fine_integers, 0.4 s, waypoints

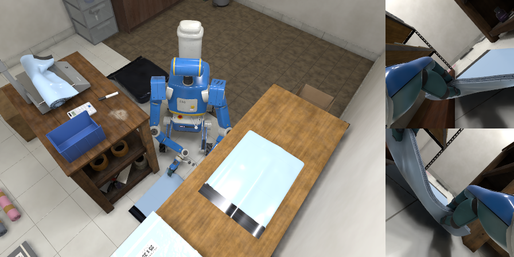R 511 -107 49, 47 -34 -81, 67 -46 58, 7, tips 15 27 125, 22 50 126, 7 49 125. L 640 42 119, 48 -33 -81, -67 46 -58, 8, tips 18 -26 126, 22 -48 125, 7 -50 126. Base. Camera 1324 123 1967, -56 -3 -83, -8 100 1
51056,-10724,4895,22693,11931,3697,729,1504,2745,12526,2194,5021,12564,741,4927,12539,64025,4249,11884,-12804,24293,-7799,785,1753,-2623,12600,2180,-4824,12502,692,-4992,12564,0,0,0

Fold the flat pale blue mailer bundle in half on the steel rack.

49913,-8957,10866,22266,11682,4055,0,1831,6372,11090,1820,2785,11475,459,3822,11932,62294,7288,14719,-12604,23898,-8363,0,1860,-6583,11058,1859,-2702,11358,491,-3855,11962,-5,4,2
